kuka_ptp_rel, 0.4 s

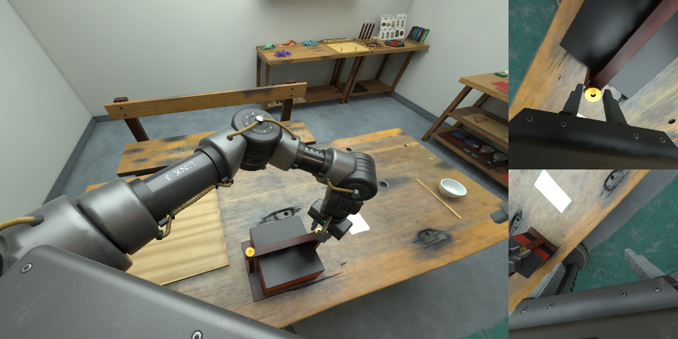R joints -25 132 19 114 -62 29 138, 433 -461 1209, 0 0 -100, 0 -100 0, 110. L joints 85 -19 -106 74 -75 0 151, 432 -116 956, 0 0 -100, 55 84 1, 37. Torso joints 853. Base. Head 16 48. Camera 126 21 1548, 64 18 -74, 27 -96 0

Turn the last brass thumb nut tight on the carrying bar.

L: PTP_REL {A1 -0.03, A2 -0.04, A3 0.00, A4 -0.06, A5 -0.02, A6 -0.01, A7 0.12}
L: GRIP(2.1)
